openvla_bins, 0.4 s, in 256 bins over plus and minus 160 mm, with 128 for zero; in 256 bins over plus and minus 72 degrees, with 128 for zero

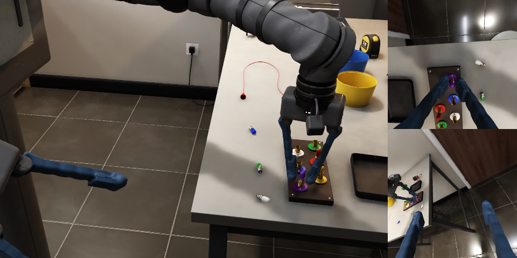R -112 123 512, 79 45 41, -19 82 -53, 124. L 200 81 820, 0 85 52, -93 -19 31, 16. Camera 547, 1 -85 -53

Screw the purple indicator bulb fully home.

128 128 128 128 128 128 255 128 128 128 128 128 128 1
